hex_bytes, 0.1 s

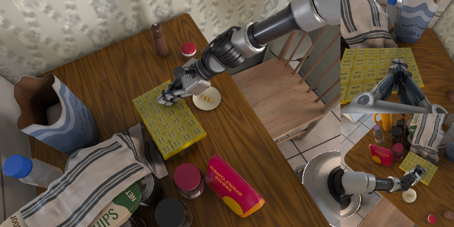R -108 665 374, -74 66 -13, -18 -1 98, 0. Camera 858, -13 89 43, 99 14 0

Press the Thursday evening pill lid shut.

7C0801831808801808FF3
